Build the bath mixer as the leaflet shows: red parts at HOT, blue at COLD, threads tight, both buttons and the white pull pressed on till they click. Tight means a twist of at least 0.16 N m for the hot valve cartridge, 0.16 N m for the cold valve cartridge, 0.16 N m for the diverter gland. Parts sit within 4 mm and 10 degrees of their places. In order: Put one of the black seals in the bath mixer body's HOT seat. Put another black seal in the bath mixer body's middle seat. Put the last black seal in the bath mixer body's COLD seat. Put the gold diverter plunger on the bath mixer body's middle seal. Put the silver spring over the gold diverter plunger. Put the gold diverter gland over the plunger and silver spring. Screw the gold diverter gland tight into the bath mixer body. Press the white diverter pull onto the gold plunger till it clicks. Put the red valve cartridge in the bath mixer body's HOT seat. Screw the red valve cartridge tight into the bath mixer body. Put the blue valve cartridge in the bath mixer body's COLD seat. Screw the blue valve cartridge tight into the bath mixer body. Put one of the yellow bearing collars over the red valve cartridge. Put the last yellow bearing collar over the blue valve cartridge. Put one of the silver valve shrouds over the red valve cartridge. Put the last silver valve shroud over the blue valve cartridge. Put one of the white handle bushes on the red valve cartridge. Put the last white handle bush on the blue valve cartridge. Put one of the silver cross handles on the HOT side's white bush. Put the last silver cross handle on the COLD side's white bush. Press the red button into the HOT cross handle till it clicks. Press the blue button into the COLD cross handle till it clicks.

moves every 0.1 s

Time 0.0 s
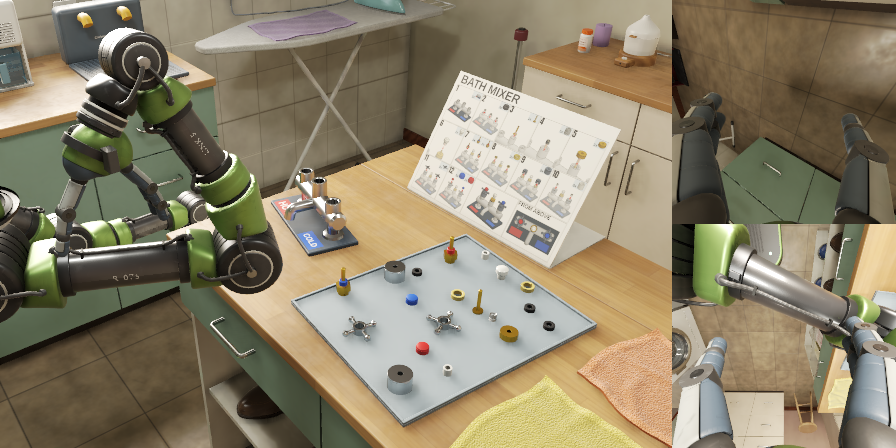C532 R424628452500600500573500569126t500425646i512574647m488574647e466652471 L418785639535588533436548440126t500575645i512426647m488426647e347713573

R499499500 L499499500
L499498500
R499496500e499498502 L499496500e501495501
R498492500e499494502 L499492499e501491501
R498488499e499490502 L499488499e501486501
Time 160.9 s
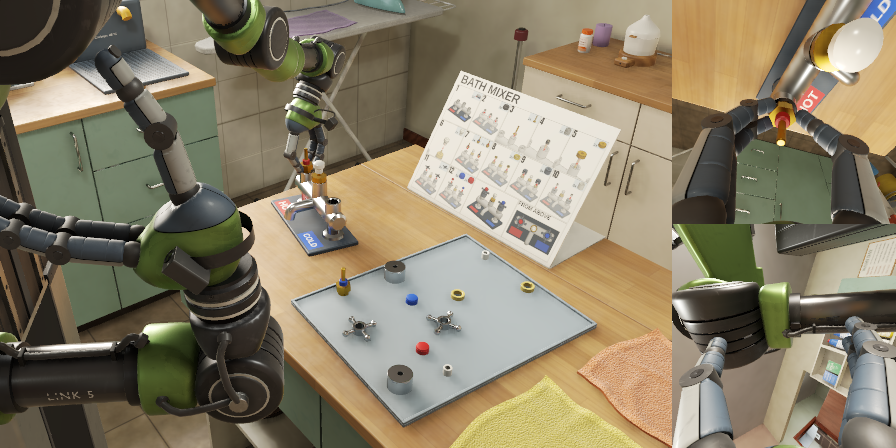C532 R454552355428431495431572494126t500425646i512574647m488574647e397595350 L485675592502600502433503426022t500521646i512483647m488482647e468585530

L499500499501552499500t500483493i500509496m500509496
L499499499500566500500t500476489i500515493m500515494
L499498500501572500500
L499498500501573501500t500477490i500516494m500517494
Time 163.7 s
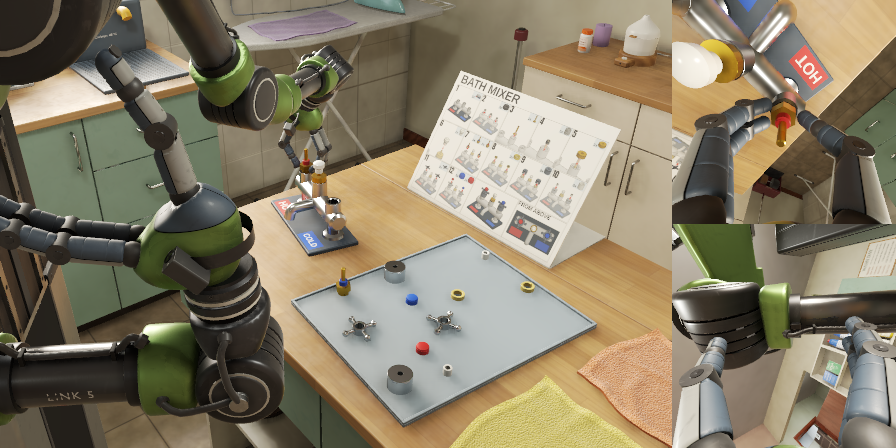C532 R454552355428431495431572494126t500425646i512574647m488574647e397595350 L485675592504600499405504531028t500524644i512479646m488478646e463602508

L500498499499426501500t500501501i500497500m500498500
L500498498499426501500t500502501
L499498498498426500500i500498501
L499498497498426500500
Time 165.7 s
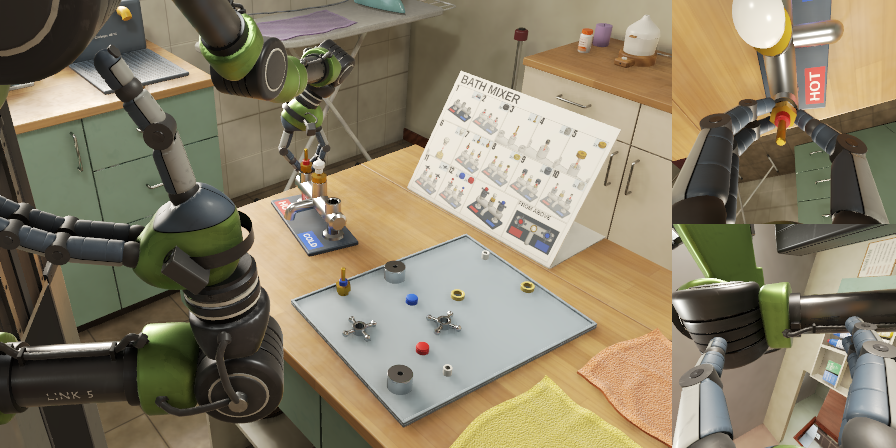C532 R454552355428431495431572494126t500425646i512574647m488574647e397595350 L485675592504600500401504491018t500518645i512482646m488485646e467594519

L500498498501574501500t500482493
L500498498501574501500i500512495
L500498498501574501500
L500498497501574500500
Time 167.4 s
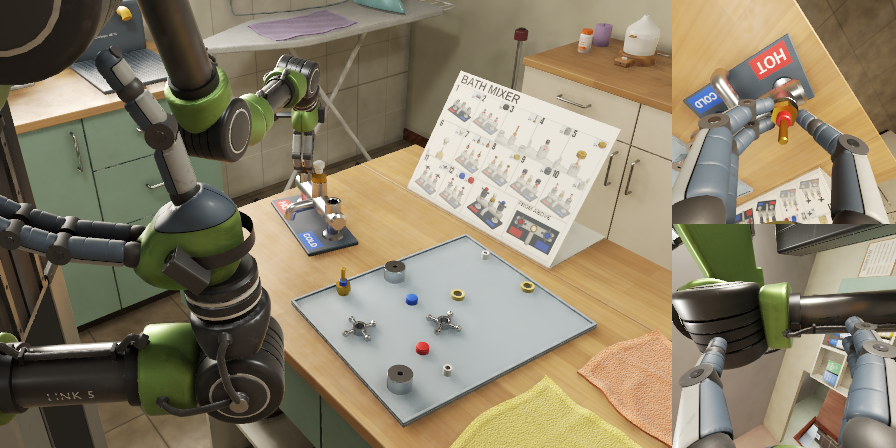C532 R454552355428431495431572494126t500425646i512574647m488574647e397595350 L486675592500600498515502599022t500521646i512481646m488483647e454610495

L499499499499477500500t500503500i500496500m500496500
L499499499499459500500t500505500i500495500m500492500
L499499499499443500500t500505499m500492500
L499499499500433500500t500504499m500495500
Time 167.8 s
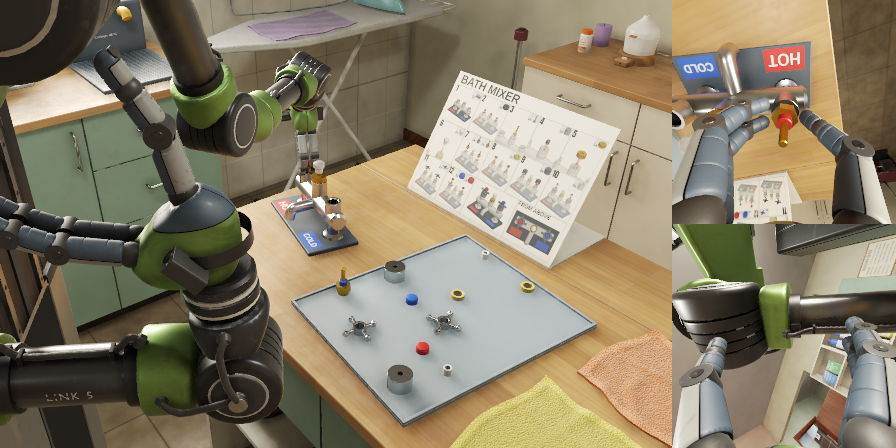C532 R454552355428431495431572494126t500425646i512574647m488574647e397595350 L485675592502600496468504595034t500527645i512476646m488476647e456609497

L500498500501429501500t500501500
L500498500501426501500t500499500
L500498500500426501500
L499498499500425501500
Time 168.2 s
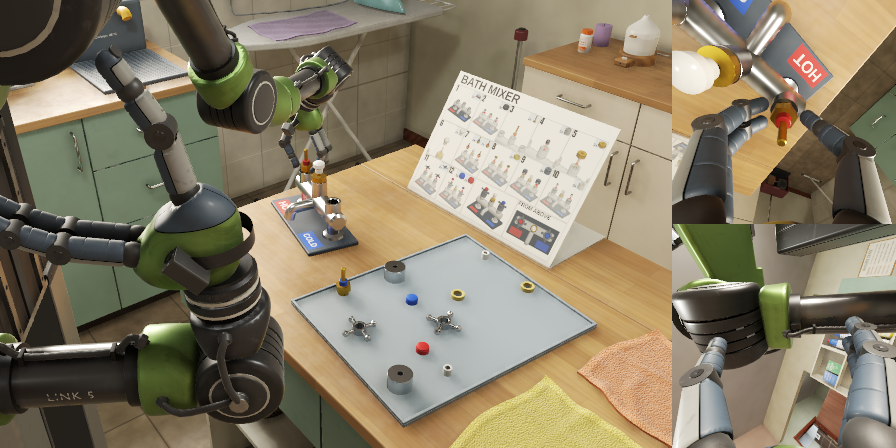C532 R454552355428431495431572494126t500425646i512574647m488574647e397595350 L485675592504600500407504537034t500527645i512475646m488475647e463603507

L499498499499426501500
L499498498499426501500
L499498498498426500500
L499498497498425500500
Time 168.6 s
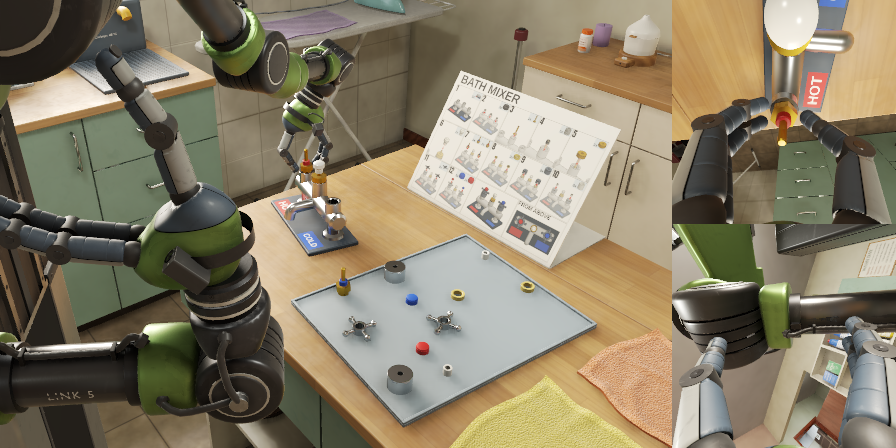C532 R454552355428431495431572494126t500425646i512574647m488574647e397595350 L485675592503600503412504453034t500526645i512475646m488475647e468592522

L499498497498436500500
L499497497498459500500
hold
hold
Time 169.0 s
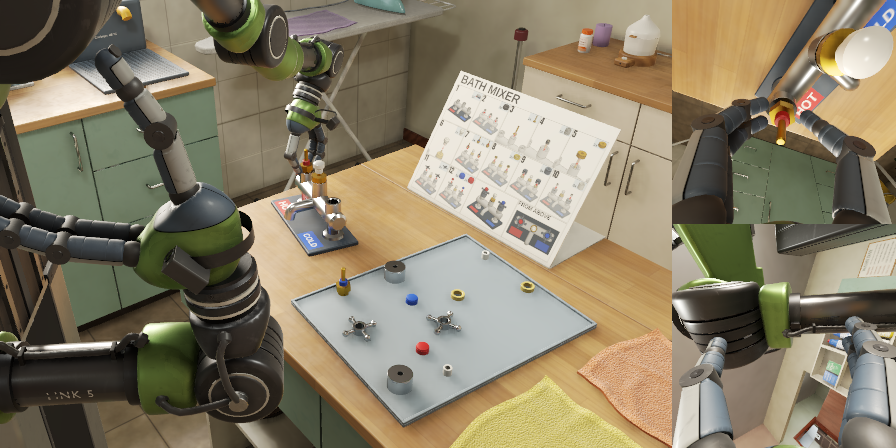C532 R454552355428431495431572494126t500425646i512574647m488574647e397595351 L485675592501600502443502418034t500526645i512475646m488475647e467584530

hold
hold
L500499499500501499500t500493500i500507500m500508500
L499499499500502499500t500498500i500501500m500502500
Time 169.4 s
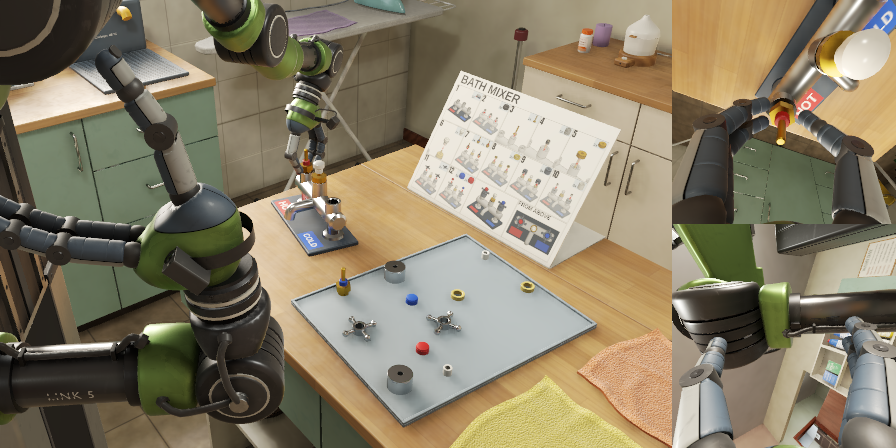C532 R454552355428431495431572494126t500425646i512574647m488574647e397595351 L485675592502600502443502418028t500523645i512478647m488478647e467584531

L499499499501504500500t500490497i500508498m500508498
L499499499501505500500t500495500i500505500m500506500
L500499499500508500500t500497501m500504501
L500499499500513500500t500498500i500501500m500502500
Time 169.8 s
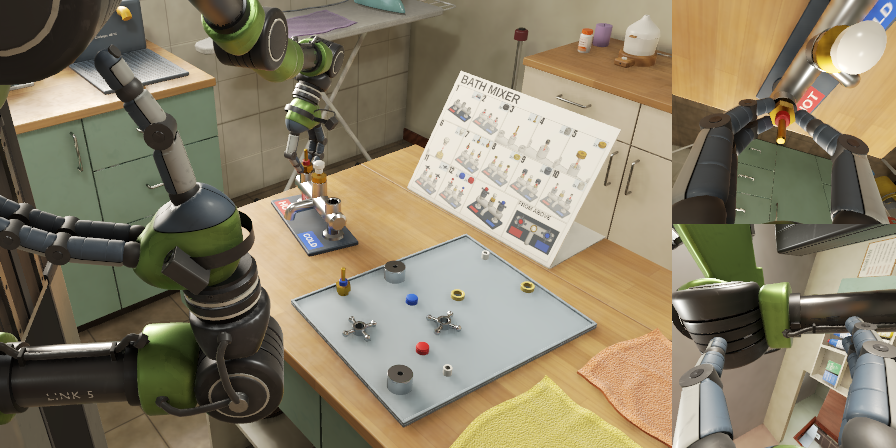C532 R454552355428431495431572494126t500425646i512574647m488574647e397595350 L485675592502600502437503422021t500520646i512482647m488482647e467585529

L499500499500531500500t500488495i500508497m500509496
L499500499501551500500t500479490i500514494m500515493
L499499500501566500500
L500499500501572500500t500479490i500515494m500518493
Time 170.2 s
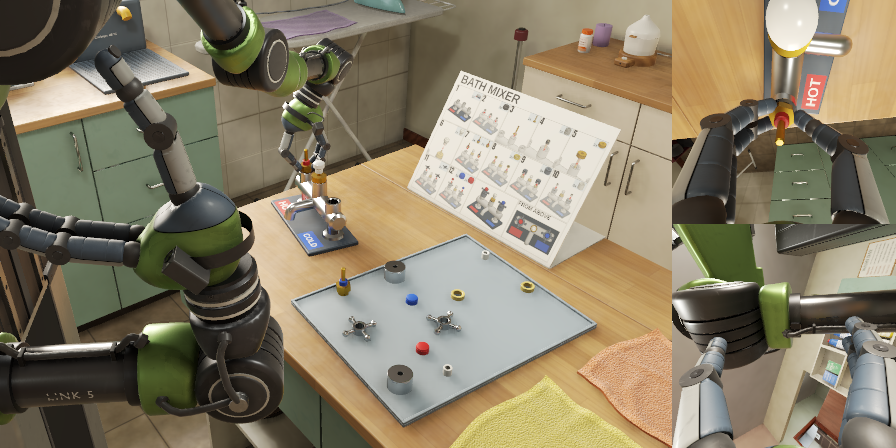C532 R454552355428431495431572494126t500425646i512574647m488574647e397595350 L485675592504600501405504470017t500518644i512484645m488482646e467591522

L500498500501574500500t500478490i500516494m500519493
L500498500501574500500
L500498500501574501500
L500498499502574501500
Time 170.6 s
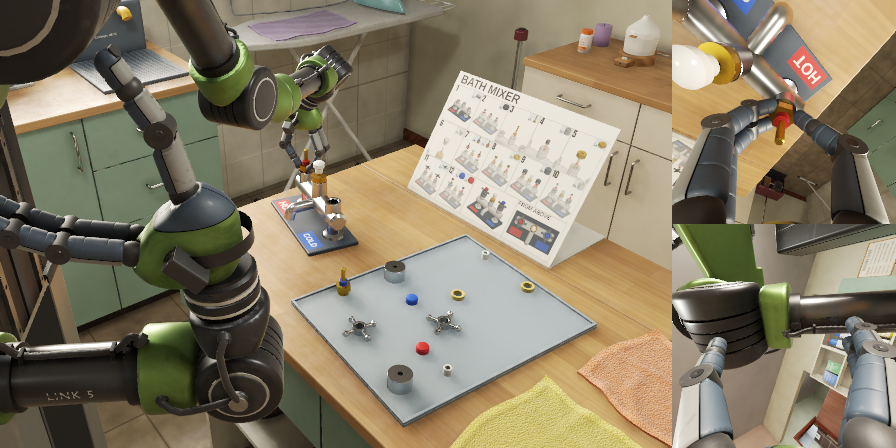C532 R454552355428431495431572494126t500425646i512574647m488574647e397595350 L485675592503600497415504553017t500518644i512484645m488483646e463602509

L501498499502574500500
L501498499502573499500
L500498498501570499500i500514495
L500498498502567499500
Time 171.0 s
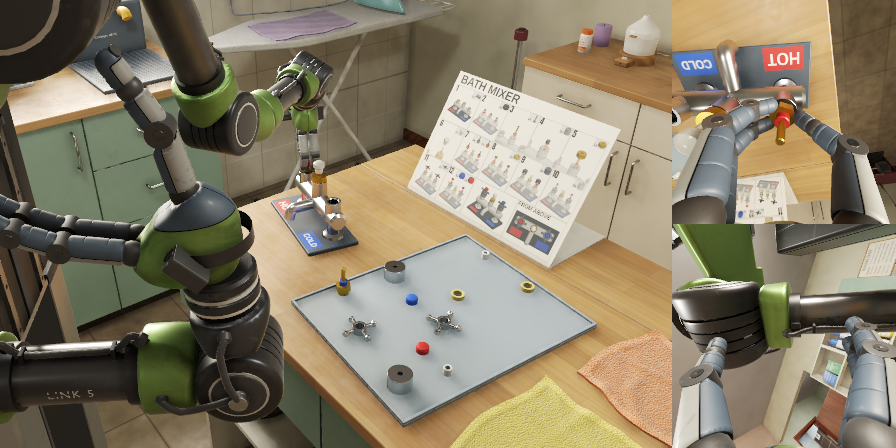C532 R454552355428431495431572494126t500425646i512574647m488574647e397595350 L485675592500600496484504599017t500518644i512485645m488483646e457608498

L500498499502550499500
L500498499502529499500t500479491i500513495m500517493
hold
L500498498
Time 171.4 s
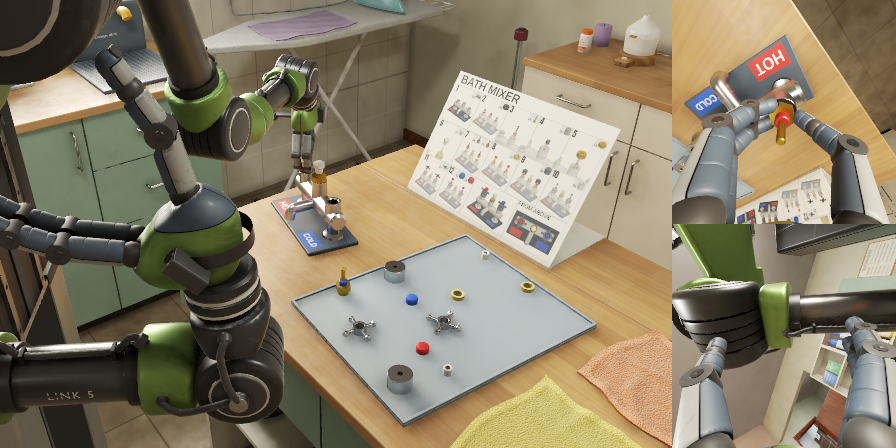C532 R454552355428431495431572494126t500425646i512574647m488574647e397595351 L485675592499600498519502598017t500518644i512485646m488483646e454610495

hold
Lt500481492i500511496m500516494
L500498498500499499500t500491497i500505498m500507498
L500498498500497500500t500501500i500499500m500499500
L500498498500495500500t500502500i500498500m500498500
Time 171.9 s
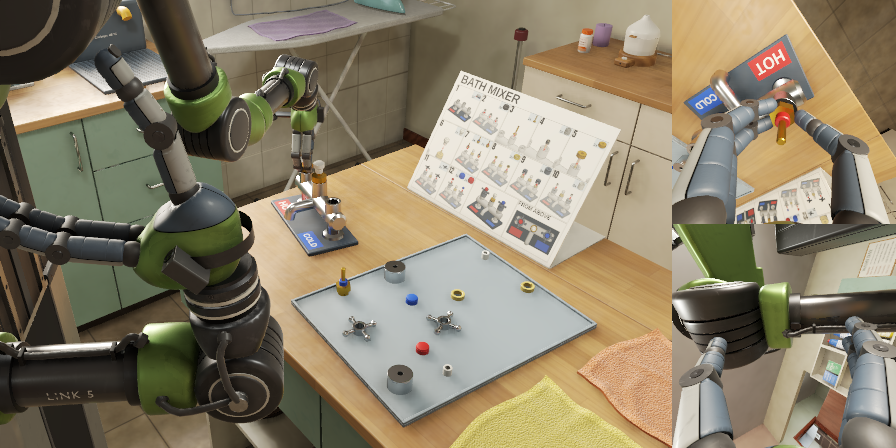C532 R454552355428431495431572494126t500425646i512574647m488574647e397595350 L485675592500600497517503598020t500520645i512484646m488482647e454610495

L500499498500491500500t500502500i500497500m500497500
L500500498500477500500t500503500i500496500m500496500
L499500498499459500500t500505500i500494500m500495500
L499499499500443500500t500505501i500494501m500496500
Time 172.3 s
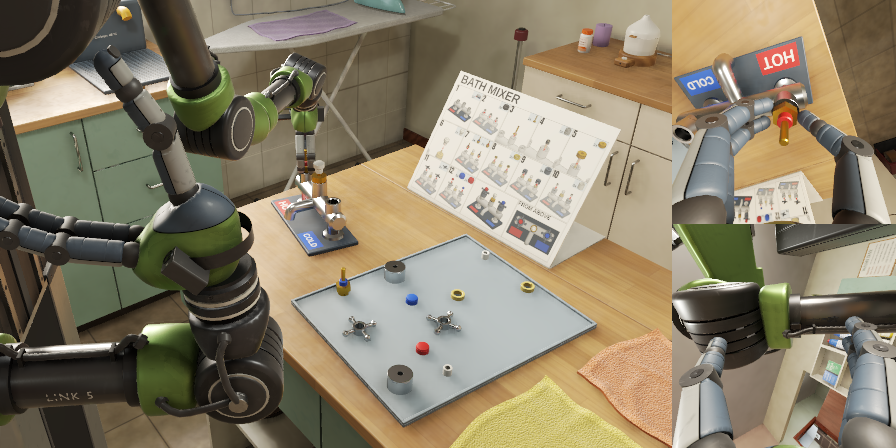C532 R454552355428431495431572494126t500425646i512574647m488574647e397595350 L485675592501600496486504599030t500525645i512479646m488477647e455609496

L499499500500434500500t500502501
L500498500501429501500
L500498500500426501500m500499500
L500498500500425501500i500499500
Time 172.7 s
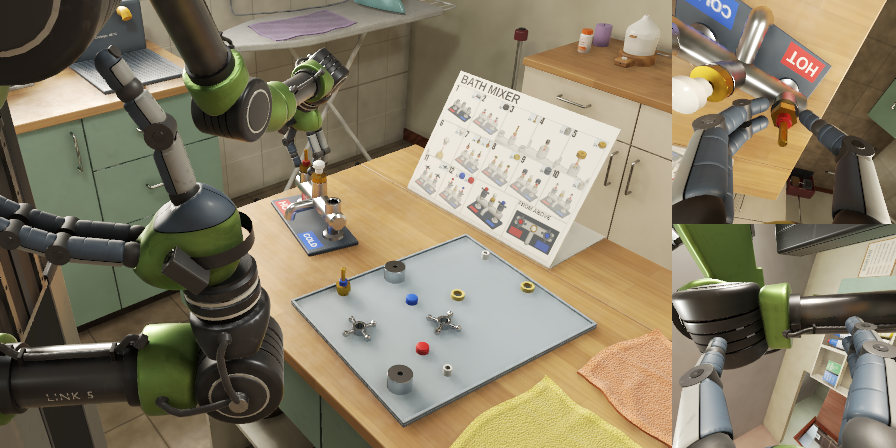C532 R454552355428431495431572494126t500425646i512574647m488574647e397595350 L485675592504600499418504556033t500526646i512476647m488475647e461605504

L499498500499425501500
L499498499499426501500
L499498498499426500500
L499498498499426500500
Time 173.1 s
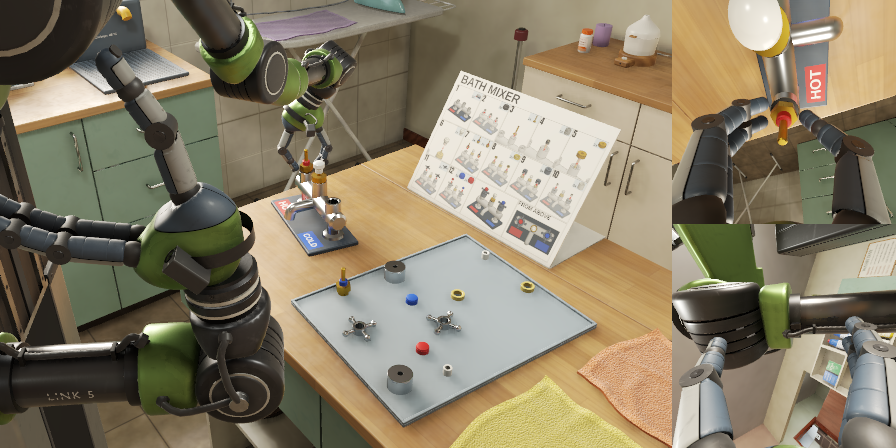C532 R454552355428431495431572494126t500425646i512574647m488574647e397595350 L485675592503600502404504473033t500526646i512475647m488475647e467595518

L499498497498426500500
L499497497498437500500
L499497497498459500500
hold
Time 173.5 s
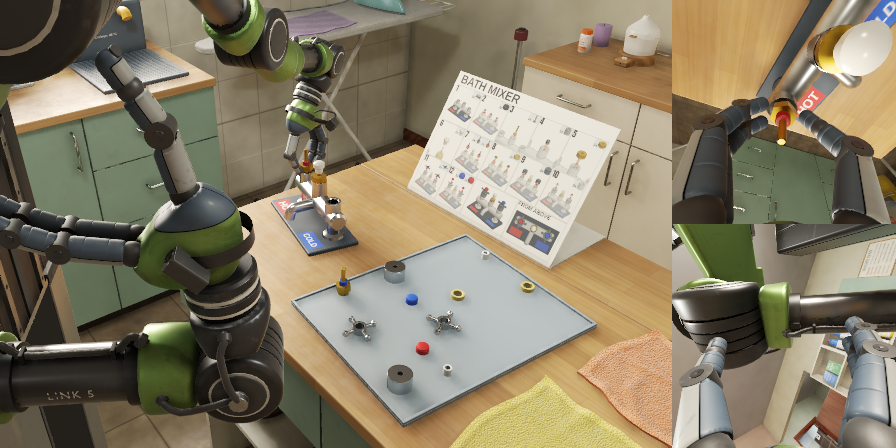C532 R454552355428431495431572494126t500425646i512574647m488574647e397595351 L485675592501600503441503419033t500526646i512475647m488475647e467585529

hold
hold
hold
L499499499500501499500t500494500i500508500m500508500
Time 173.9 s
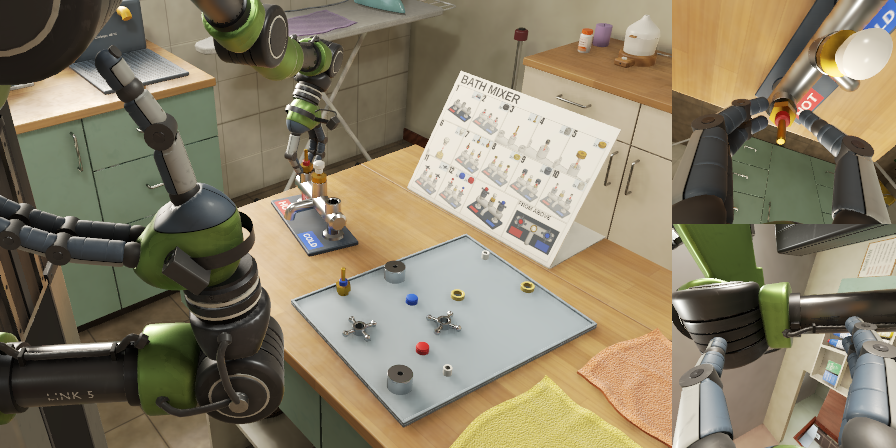C532 R454552355428431495431572494126t500425646i512574647m488574647e397595351 L485675592501600502443503418033t500525646i512475647m488475647e467584530

L499499499500502499500i500510500m500511500
L499499499500504500500t500494500i500505500m500505500
L500499499500505500500t500494500i500505500m500505500
L500499499500508500500t500492497i500506498m500505498
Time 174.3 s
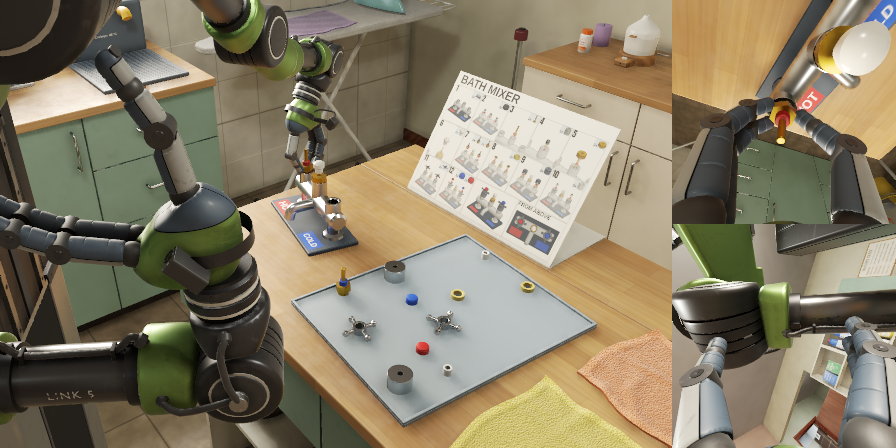C532 R454552355428431495431572494126t500425646i512574647m488574647e397595350 L485675592502600502439503421020t500520646i512482647m488483647e467584530

L500499499500513500500t500485493i500513495m500512495
L499499499501531500500t500483492i500515494m500513495
L500499499501551500500t500485494i500513495m500511496
L500498499501566500500t500484493i500513495
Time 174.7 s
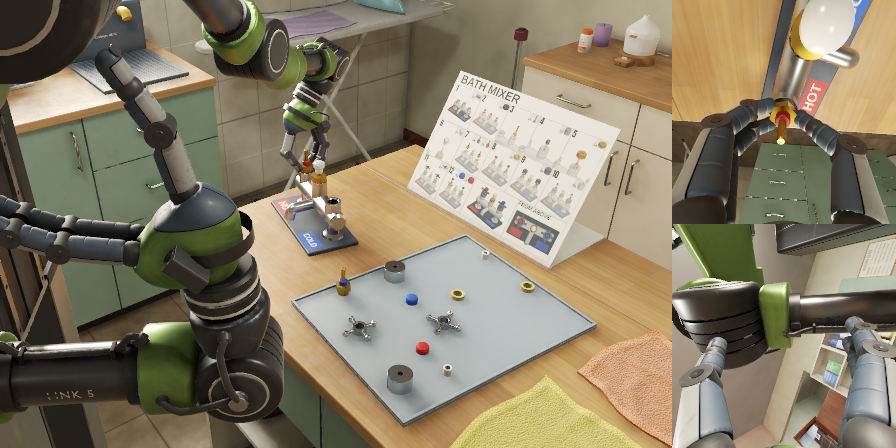C532 R454552355428431495431572494126t500425646i512574647m488574647e397595350 L485675592503600501413504451018t500519645i512483646m488485646e468588526

L500498499501572500500i500514495
L500498499501574500500
L500498499501574501500t500483493m500511496
L499498498501574501500
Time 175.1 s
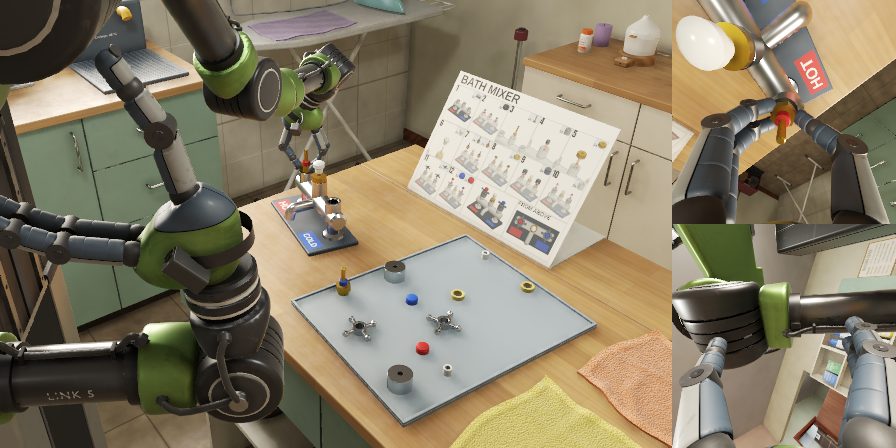C532 R454552355428431495431572494126t500425646i512574647m488574647e397595350 L485675592504600498406504533017t500518645i512483646m488485646e465600512

L499498498501574501500i500515494
L499498498501574500500
L499498498501573500500
L499498498502571499500
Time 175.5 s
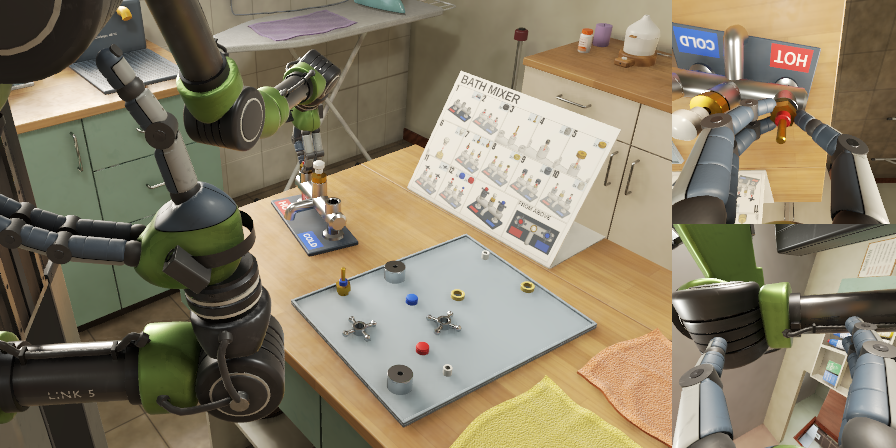C532 R454552355428431495431572494126t500425646i512574647m488574647e397595351 L486675592501600496464504593017t500519645i512483646m488485646e458607500

L499498498502567499500
L499498498502550499500
L498498499502529499500
hold
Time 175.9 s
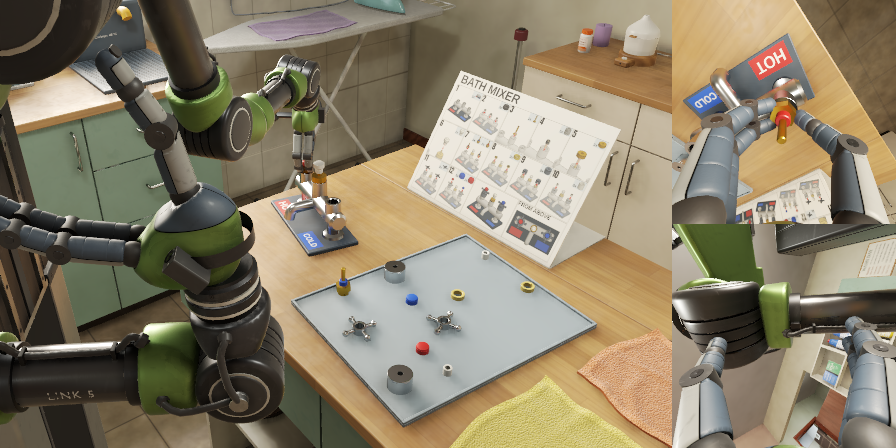C532 R454552355428431495431572494126t500425646i512574647m488574647e397595351 L486675592500600497518503598017t500519645i512483646m488485646e454610495

hold
hold
L498498499500498500500t500484494i500513495m500510496
L498498499500496500500t500493497i500506498m500504498
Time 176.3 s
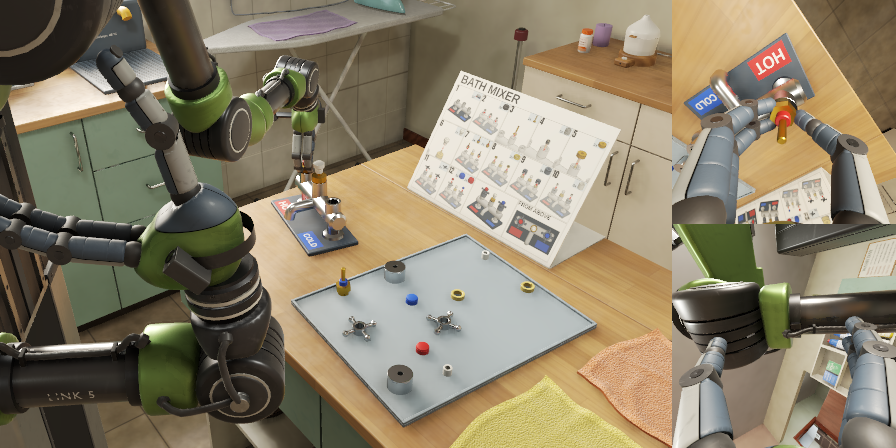C532 R455552355428431495431572494126t500425646i512574647m488574647e397595350 L486675592500600497518503598017t500519645i512483646m488485646e454610495

L498498499500493500500t500501500i500499500m500499500
L498498499500488500500t500502500i500498500m500499500
L498498498500472500500t500503500i500497500m500498500
L498498498499454500500t500503500i500496500m500497500
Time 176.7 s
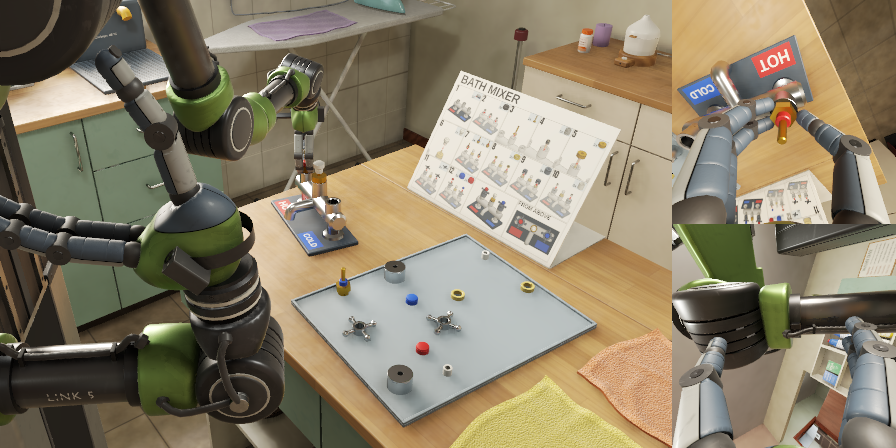C532 R454552355428431495431572494126t500425646i512574647m488574647e397595350 L485675592500600497498503600024t500523645i512480646m488482646e455609496

L499499498500439500500t500505500i500495500m500493500
L500499499500431500500t500505500i500496500m500493500
L500499500501428501500t500502500
L500498500500426501500
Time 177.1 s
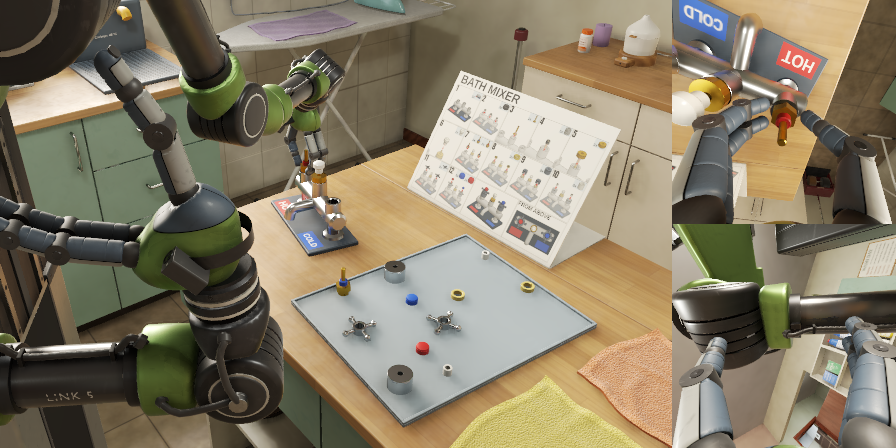C532 R454552355428431495431572494126t500425646i512574647m488574647e397595350 L485675592503600498427504568034t500527645i512476647m488476646e460606502

L499498500500426501500i500499500
L499498499499425501500
L499498498499425500500
L499498498498425500500
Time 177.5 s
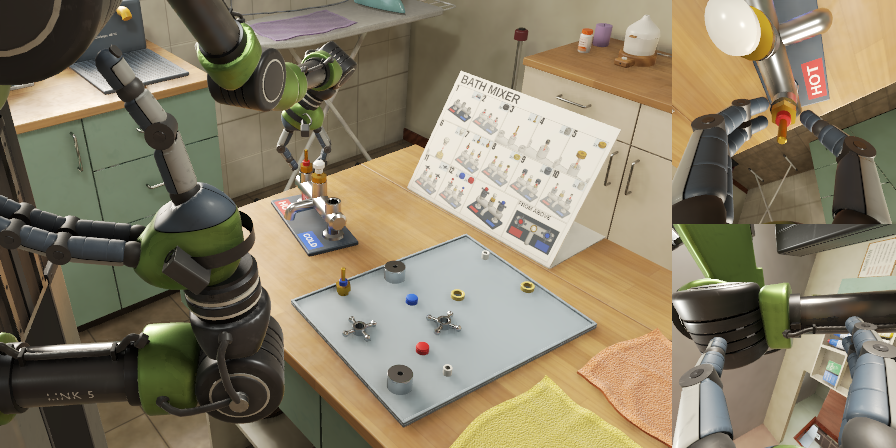C532 R454552355428431495431572494126t500425646i512574647m488574647e397595350 L485675592504600502401504487034t500527645i512475647m488475646e466597516

L499498498498426500500
L499498497498427500500
L499497497498443500500
L499498497498466500500
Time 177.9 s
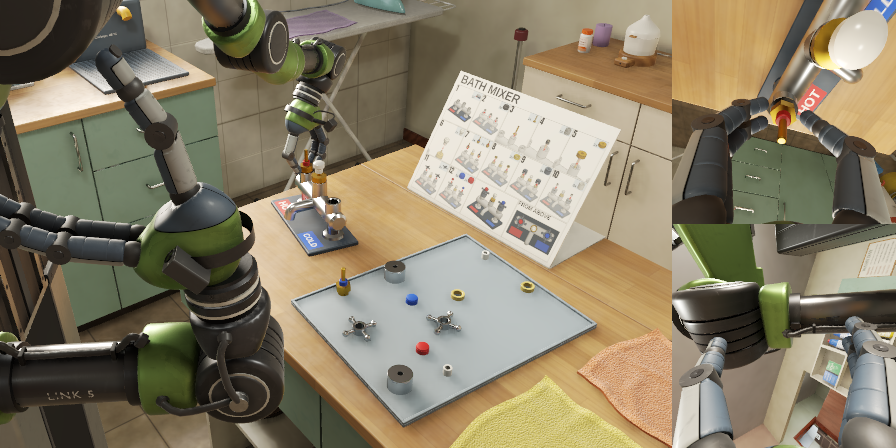C532 R454552355428431495431572494126t500425646i512574647m488574647e397595351 L485675592501600503438503422034t500527645i512475647m488475646e467586529

hold
hold
hold
L500498498500501499500t500499500i500502500m500501500
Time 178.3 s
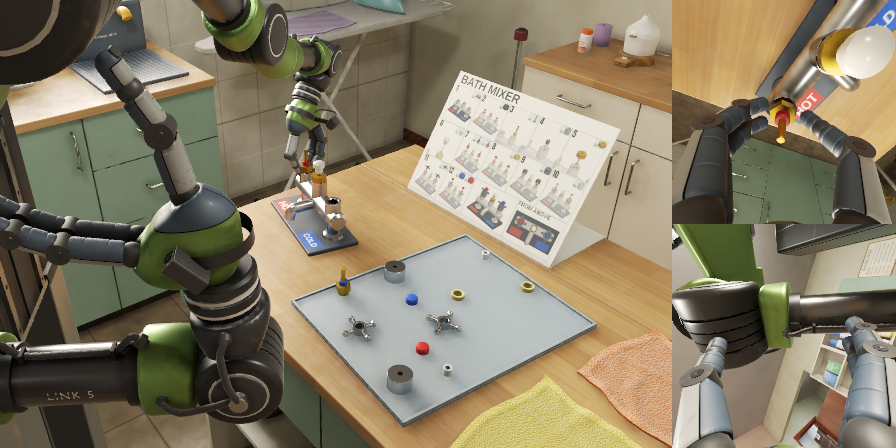C532 R454552355428431495431572494126t500425646i512574647m488574647e397595351 L485675592502600502443502418034t500527645i512475647m488475646e467584531

L500498499500503499500t500491500i500510500m500509500
L499499499500504500500t500497500i500502500m500502500
L499499499500506500500t500489497i500508498m500508498
L500499499500507500500t500496500i500505500m500504500
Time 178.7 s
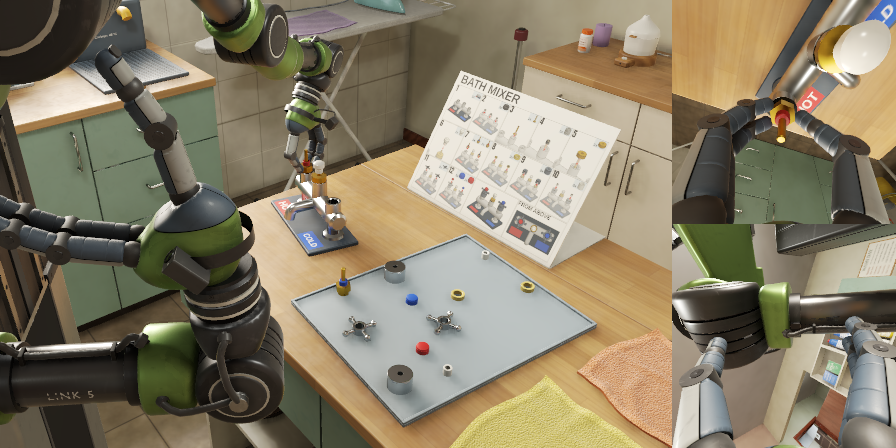C532 R454552355428431495431572494126t500425646i512574647m488574647e397595350 L485675592502600502439502421021t500519644i512481646m488481646e467584530

L500499499501513500500t500502501i500500501
L500499499501531500500t500495498i500504498m500503499
L500500499501551500500t500484493i500511495m500510496
L500499499501566500500t500476489i500517493m500515494
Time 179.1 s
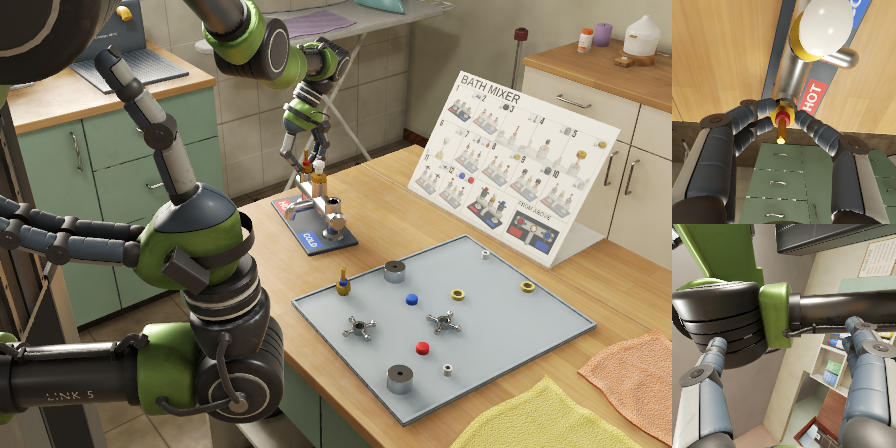C532 R454552355428431495431572494126t500425646i512574647m488574647e397595350 L485675592503600501413503451018t500519644i512484645m488483646e468588526

L500498500501572500500m500515494
L500498500501574500500t500477490m500516494
L500498500501574501500
L501498499501574501500
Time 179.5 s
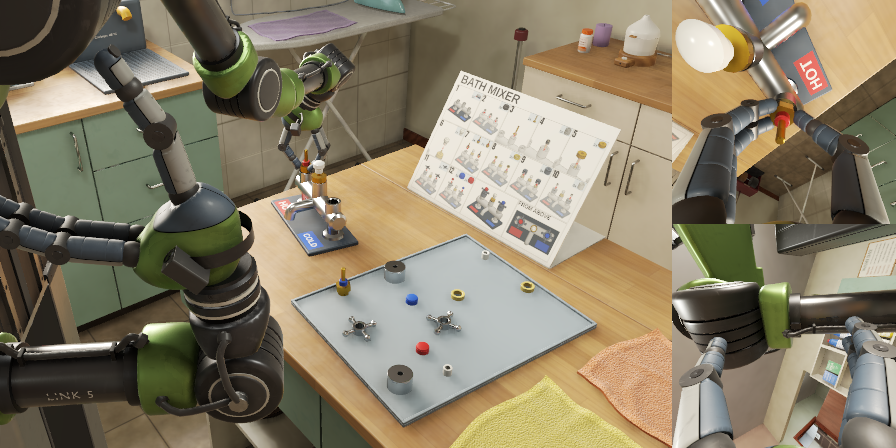C532 R454552355428431495431572494126t500425646i512574647m488574647e397595350 L485675592504600498406504534017t500518644i512484645m488483646e465600512

L501498499502574500500
L501498499501574500500
L501498498502573499500
L501498498502570499500
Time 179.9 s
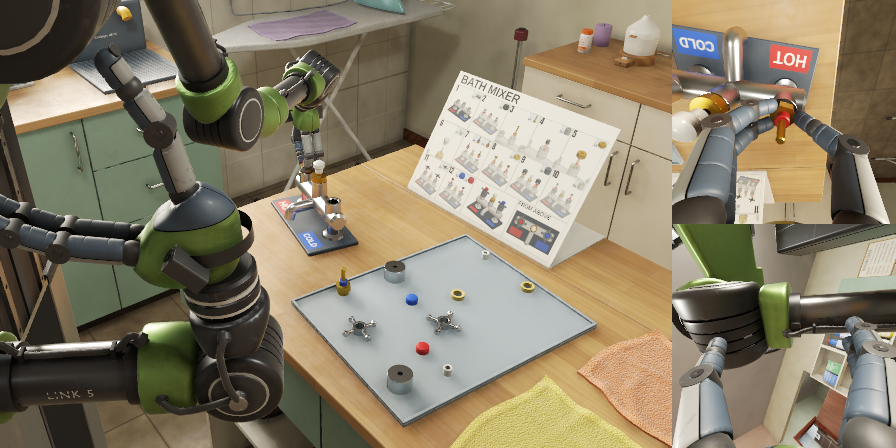C532 R454552356428431495431572494126t500425646i512574647m488574647e397595350 L485675592501600496465504594017t500518644i512485645m488483646e458607500

L501498497502567499500
L501497498502550499500
L501497498502529499500
hold
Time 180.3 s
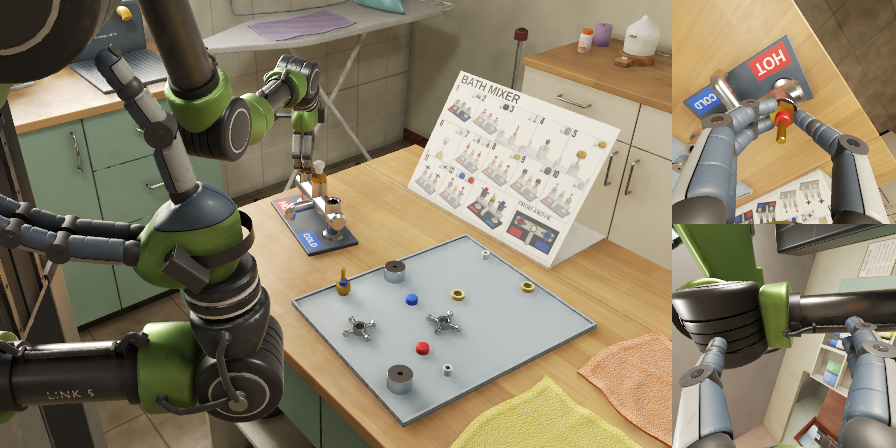C532 R454552355428431495431572494126t500425646i512574647m488574647e397595351 L486675592499600498518502598017t500518644i512485645m488483646e454610495

hold
hold
L500499499500500500500
hold
Li500513495m500517493
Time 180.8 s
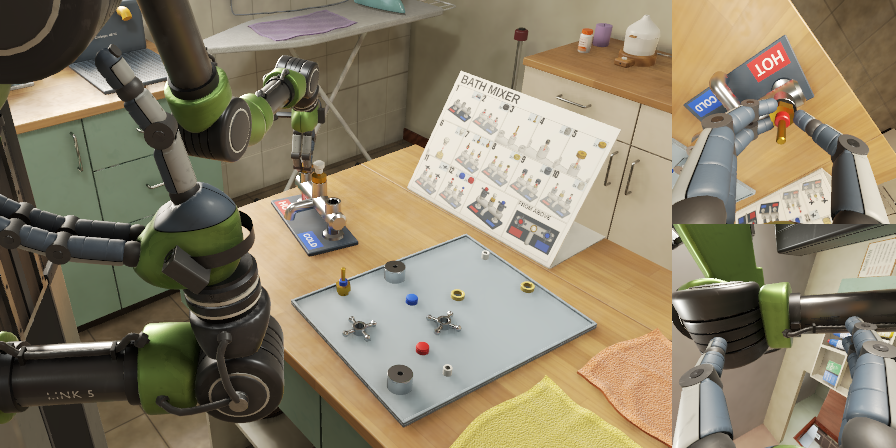C532 R454552355428431495431572494126t500425646i512574647m488574647e397595351 L485675592499600498520502598017t500518644i512485645m488483646e454610495

hold
hold
L499499499500500500500
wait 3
L500498498500498499500t500486494i500508497m500511496
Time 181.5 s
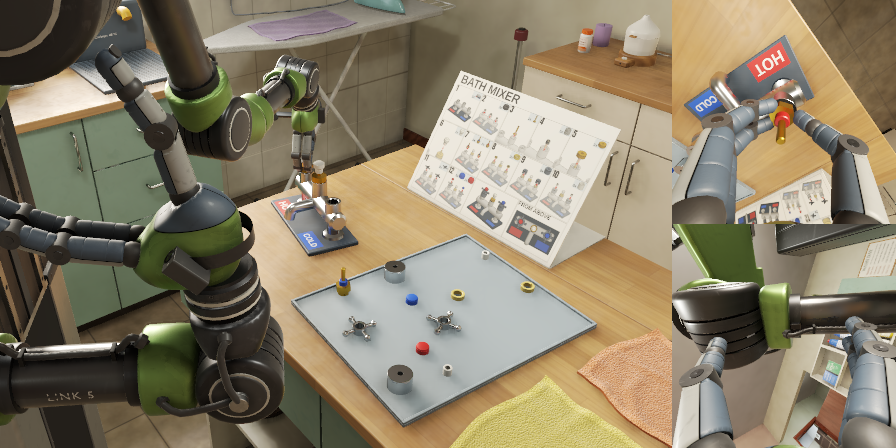C532 R454552355428431495431572494126t500425646i512574647m488574647e397595350 L485675592499600498519503598017t500518644i512485645m488483646e454610495

L500498497500496499500t500498499i500502499m500502499
L500497497500493499500t500501500i500499500m500499500
L499497498500488499500t500502500i500498500m500498500
L499498498500472500500t500503500i500496500m500497500
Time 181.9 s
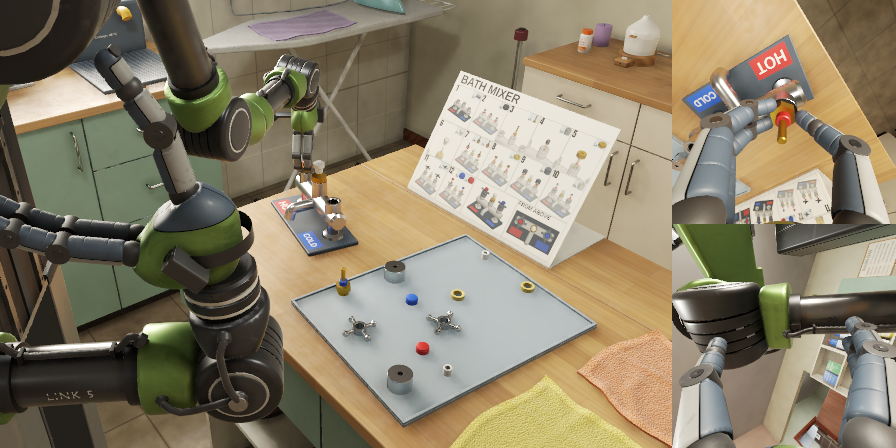C532 R454552355428431495431572494126t500425646i512574647m488574647e397595350 L485675592500600497512503599022t500521644i512483646m488481646e454610495

L500498498500454500500t500503500i500496500m500496500
L500499499500440500500m500497500
L500499500500431500500
L499499500500428500500
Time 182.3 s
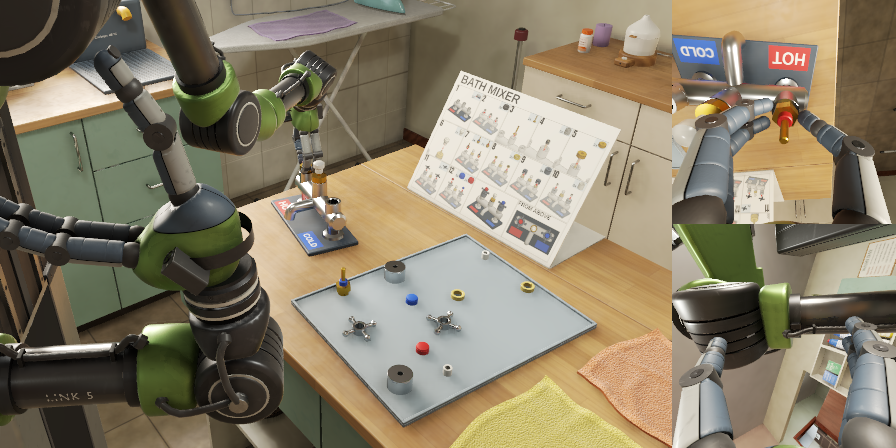C532 R454552355428431495431572494126t500425646i512574647m488574647e397595350 L485675592503600497453504588028t500524644i512479646m488478646e458608499

L500498500500426501500
L499498500500426501500
L499498499499425501500i500497500m500499500
L499498498499425500500t500501501i500497501m500498501
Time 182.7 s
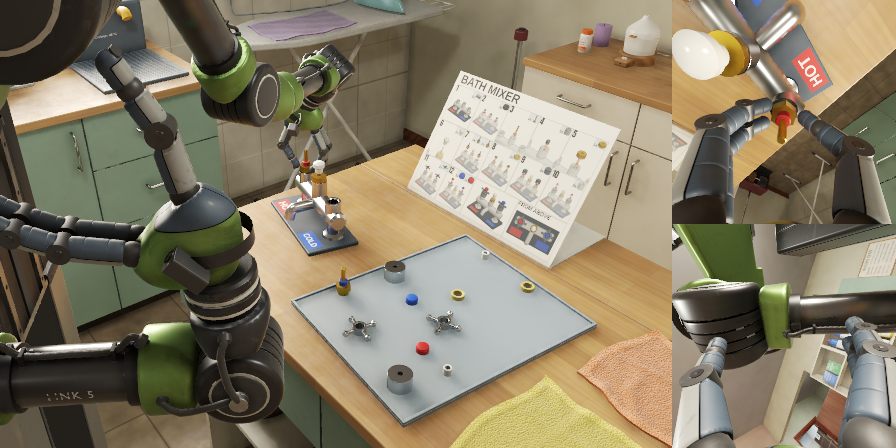C532 R454552355428431495431572494126t500425646i512574647m488574647e397595350 L485675592504600500402504520029t500524644i512479646m488477646e465600512

L500498498499426500500i500497501
L499498498498426500500t500502501
L500498498498427500500
L499497498498443500500i500499500
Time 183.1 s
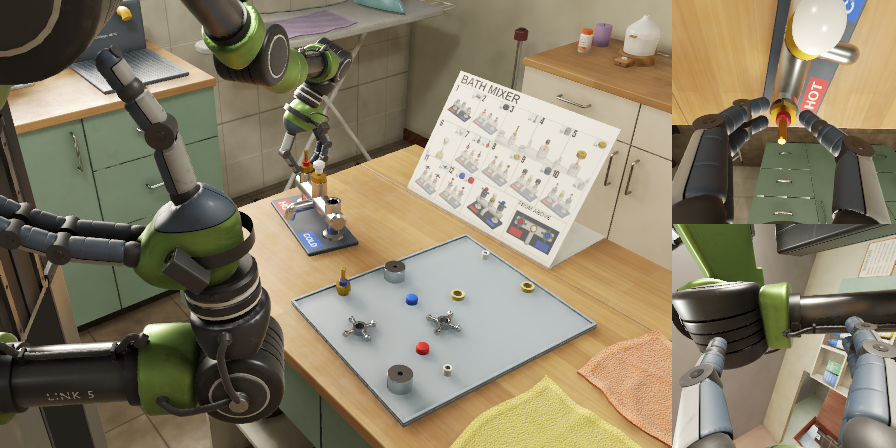C532 R454552355428431495431572494126t500425646i512574647m488574647e397595350 L485675592502600503421504438033t500526646i512476647m488475647e468588526

L499497498498466500500
L499498498499487499500
hold
hold
